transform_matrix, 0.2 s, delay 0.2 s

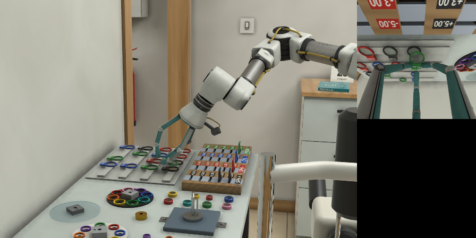R 694 -73 51, 57 4 -82, 36 89 29, 21, tips 0 -19 199, 15 11 200, -12 7 198. Base. Camera 243 1353 542, 26 -93 -24, -96 -27 0
matrix: -0.740 0.361 0.567 0.694 0.460 0.887 0.035 -0.073 -0.490 0.287 -0.823 0.051; gripper: 0.021; thumb: 0.000 -0.019 0.199; index: 0.015 0.011 0.200; middle: -0.012 0.007 0.198
base: 0.000 0.000 0.000

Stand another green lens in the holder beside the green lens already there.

matrix: -0.684 0.328 0.652 0.694 0.462 0.886 0.039 -0.188 -0.565 0.328 -0.757 0.054; gripper: 0.006; thumb: 0.000 -0.015 0.198; index: 0.012 0.005 0.198; middle: -0.012 0.006 0.198
